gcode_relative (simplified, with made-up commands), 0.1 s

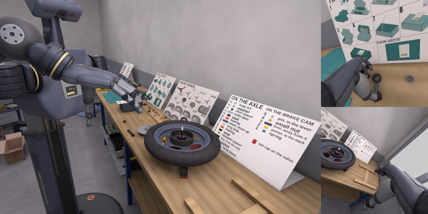R 470 -241 367, 21 15 -97, 79 55 26, 96, tips 15 -11 124, 21 103 125, 4 105 126, -13 105 122, -28 103 103. L 78 822 26, 30 -7 -95, -30 -95 -3, 29, tips 16 -17 107, 16 -77 108, 6 -43 74, -10 -40 66, -21 -39 59. Base. Camera 694 -568 523, -29 89 -34, 95 32 2

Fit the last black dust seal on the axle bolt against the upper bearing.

T2 G91 G1 X1.7 Y1.8 Z-6.2
